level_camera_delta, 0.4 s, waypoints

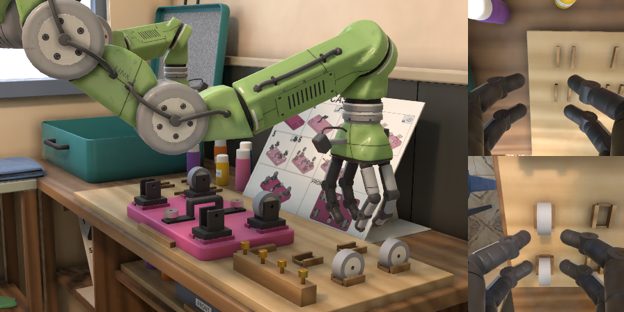R 193 285 990, 0 100 0, -56 -1 83, 30, tips 18 -23 147, 18 23 146, -18 22 146, -18 -23 146. L -146 269 1668, 0 100 0, 53 0 -85, 43, tips 18 30 146, 18 -29 146, -18 -29 146, -18 29 146. Base. Camera 404, 0 19 98, 100 0 0

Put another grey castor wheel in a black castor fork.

R500550498499503500501t500501500i500500500m500500500r500500500 L500500500500500500501i500500500m500500500r500500500 B500500500
